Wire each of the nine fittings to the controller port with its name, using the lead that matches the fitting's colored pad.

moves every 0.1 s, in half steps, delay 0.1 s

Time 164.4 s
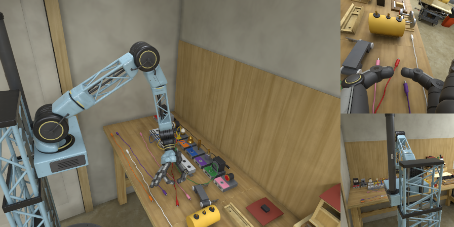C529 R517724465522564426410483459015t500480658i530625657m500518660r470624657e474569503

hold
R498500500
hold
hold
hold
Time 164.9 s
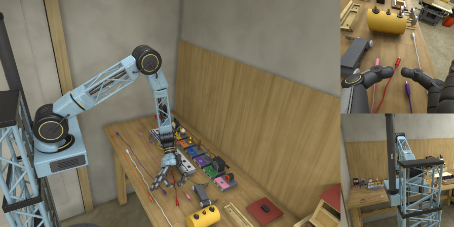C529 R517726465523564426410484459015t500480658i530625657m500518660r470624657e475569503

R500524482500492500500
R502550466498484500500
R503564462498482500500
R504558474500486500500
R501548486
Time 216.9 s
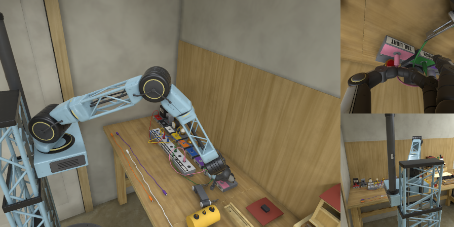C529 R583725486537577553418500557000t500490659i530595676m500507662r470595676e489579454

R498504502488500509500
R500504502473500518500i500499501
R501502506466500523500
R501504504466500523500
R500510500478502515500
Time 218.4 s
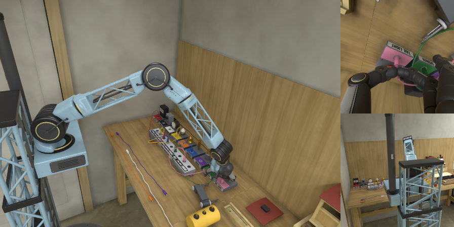C529 R583726486523592532418500557000t500490659i530594677m500507662r470595676e487580480

Rt500522483i500498500m500465470r500497501
Rt500521484m500467473r500498501
Rt500523482i500500499m500464469r500499500
Rt500525480i500502500m500462465
R500498500t500522482i500505498m500465469r500504498
R500500500t500510490i500515493m500481483r500515492
Rt500495498i500523486m500503495r500522488
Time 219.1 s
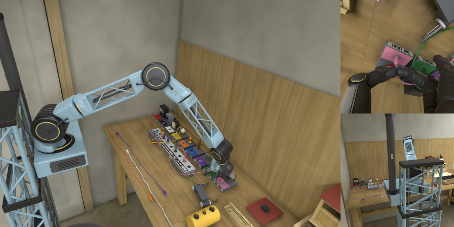C529 R583726486523592532418500557000t500489659i530598675m500507662r470598675e488580480

Rt500490500i500521486m500511498r500520487
Rt500489500i500516489m500513499r500516489
R498498500t500493500i500509493m500513501r500512491
R494498492t500497500i500506495m500505501
R487494476i500502498m500500501e497486479
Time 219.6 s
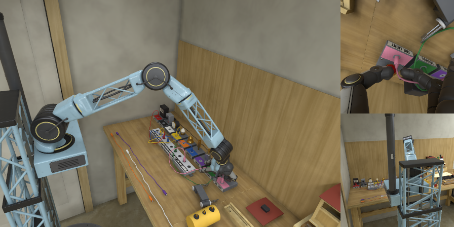C529 R583726486523592532418500557018t500480658i530621660m500520660r470623658e487579480

R486488454i500503497
R492486435i500503497m500498500
R504488421i500505496
R512490412
R513478409i500505496
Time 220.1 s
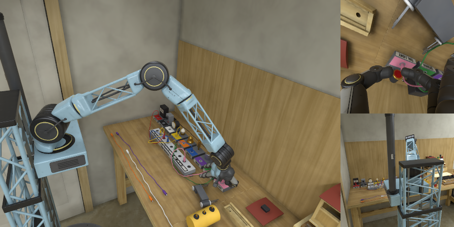C529 R582723469523592532418500557016t500479658i530621660m500518660r470625657e488577470

R509458418i500504496
R498434436i500502498e485464468
R488420454e474448478
R468422476500498500500
R442438503502496500500
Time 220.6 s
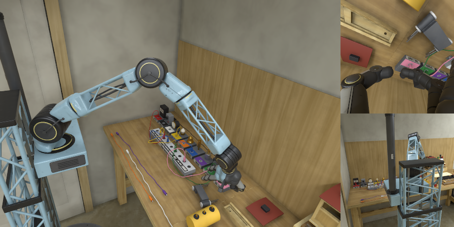C529 R580707454523592533418500557016t500479658i530625657m500518660r470625657e483568463

R418464526501492496500
R401490537500488492500
R393510537497482487500
R389518538491478484500
R395518536484476482500
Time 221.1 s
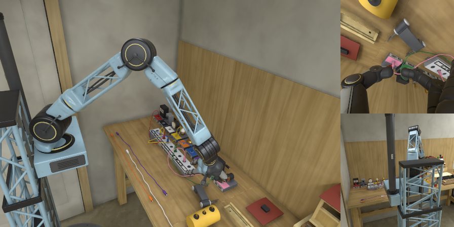C529 R556705462528590534412509547016t500479658i530625657m500518660r470625657e470550461

R404518533477476484500e455452480
R415518530472476487500e462462485
R424516526470478489500e469470491
R438512519471480493500e478478497
R458508513478486497500e485486501
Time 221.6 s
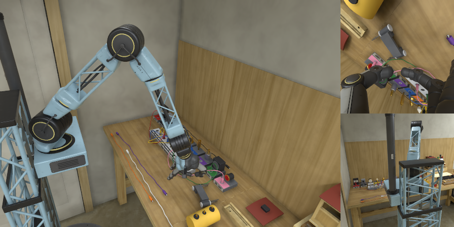C529 R536708469533592518407529524016t500479658i530625657m500518660r470625657e461541456

R473508508484490498500e493494494
R475510509485490501500e498498475
R473508510484490500500e497502448
R469506509480488499500e497500469
R460506511473484500500e496496519
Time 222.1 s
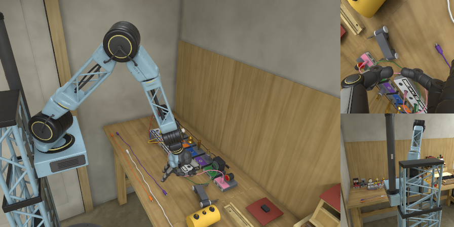C529 R529710471533594507406532511016t500479658i530625657m500518660r470625657e460540449

R455508518467480503500
R454510520465480502500
R458510515464480504500
R462510512464482506500
R464510512463482508500
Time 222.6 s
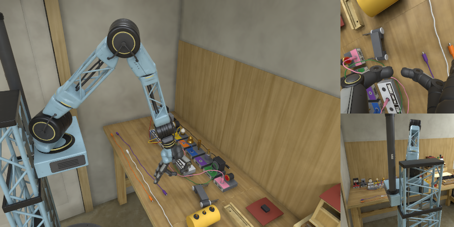C529 R518712474531594485406529484016t500479658i530625657m500518660r470625657e459539465

R464510514463484508500
R465510510461484508500
R467508511461484508500
R471510512463484508500
R473510512463484508500
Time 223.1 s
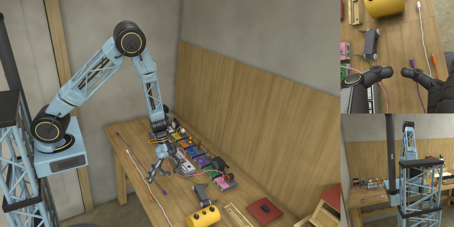C529 R510714476530587461408514463016t500479658i530625657m500518660r470625657e462544481

R473512510463486508500e521538560
R471512512461486508500
R473512510461486508500
R473512510461486508500
R473518510466488507500
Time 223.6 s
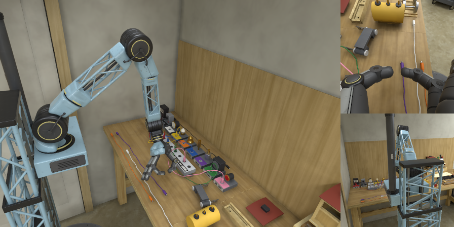C529 R503716478531573438414494450016t500479658i530625657m500518660r470625657e466554497

R471524510470488505500
R473536508479492503500
R482546506
R491536502
R498516500
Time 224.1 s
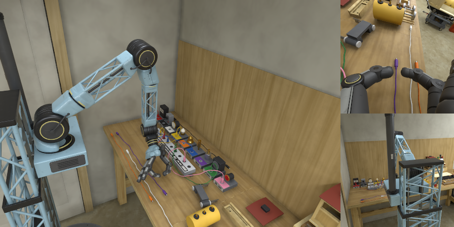C529 R498725480533563430417483447016t500479658i530625657m500518660r470625657e470567510

R498502500
hold
hold
R502526482500498500500
R503552468500496500500e531546497
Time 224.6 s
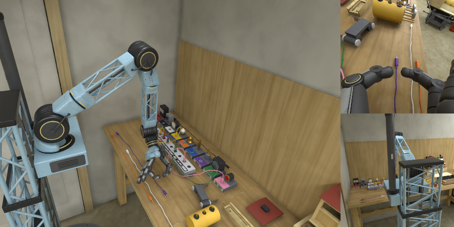C529 R498726479533563430417484446016t500479658i530625657m500518660r470625657e471568510

R504566464e536560502
R504560474e530556505
R501550486
R499540496502498500500
R500522500
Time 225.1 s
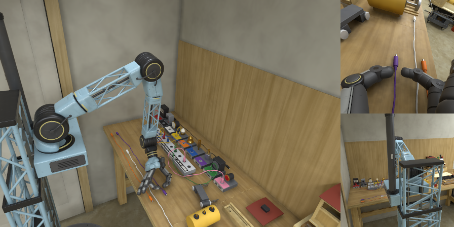C529 R499741473534563430418483445016t500479658i530625657m500518660r470625657e478581511

hold
hold
Rt500501501m500498500
R498506500t500504501m500495500
Rm500495500
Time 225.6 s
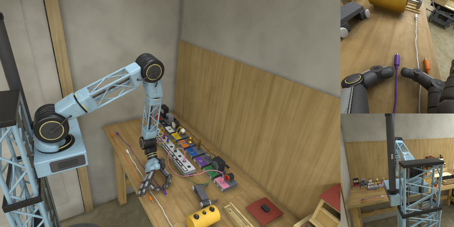C529 R499741473535564431418485444013t500481657i530625657m500516660r470625657e478581511

R498506498498500502500t500504501m500495500
Rt500504500m500495500
Rt500504500m500495500
Rt500504500m500495500
Rm500496500
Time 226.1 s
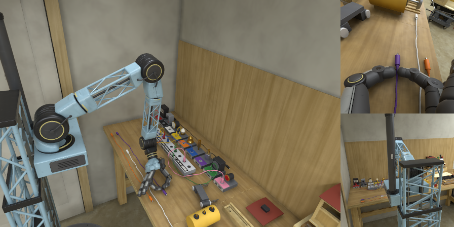C529 R499741474535564431418485445001t500485657i530625657m500509660r470625657e478581512

Rt500504501m500495500
Rm500495500
Rt500504500m500499499
Rt500505500
hold
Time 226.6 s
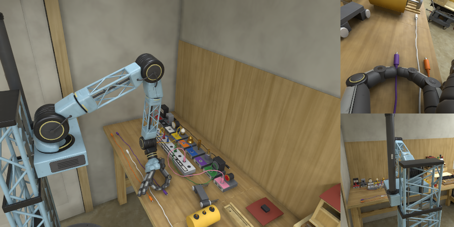C529 R499741474535564431418485445000t500488658i530625657m500508661r470625657e478582512

Rt500505500
R497504497t500503498i500499501m500493496r500499501
R497498497i500497503r500497503
R498490498i500495504r500495504
R500482498i500497503
